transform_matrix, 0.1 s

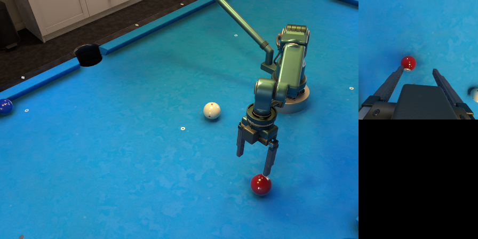R 356 152 94, 7 -1 -100, 0 -100 1, 80. Camera 850 514 815, -44 -59 -68, -75 65 -8
matrix: 0.998 -0.002 0.069 0.356 -0.001 -1.000 -0.011 0.152 0.069 0.011 -0.998 0.094; gripper: 0.080

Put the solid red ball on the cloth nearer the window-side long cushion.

matrix: 0.995 -0.001 0.096 0.359 -0.001 -1.000 -0.004 0.183 0.096 0.004 -0.995 0.086
